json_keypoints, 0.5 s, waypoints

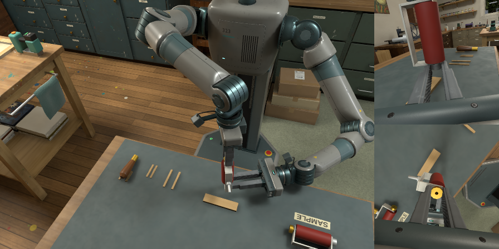R 645 104 224, -2 2 -100, -89 -45 1, 22. L 640 110 84, 46 -89 -1, -89 -47 0, 21. Camera 1150 227 915, -62 -31 -72, -37 93 -7
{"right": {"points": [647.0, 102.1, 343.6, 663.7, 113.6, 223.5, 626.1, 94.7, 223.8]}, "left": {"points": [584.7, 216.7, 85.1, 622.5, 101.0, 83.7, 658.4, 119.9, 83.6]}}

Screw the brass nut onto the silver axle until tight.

{"right": {"points": [645.9, 100.7, 342.1, 662.0, 122.5, 222.3, 627.6, 83.4, 221.9]}, "left": {"points": [584.3, 216.4, 85.8, 631.3, 105.6, 85.2, 649.0, 114.9, 85.2]}}
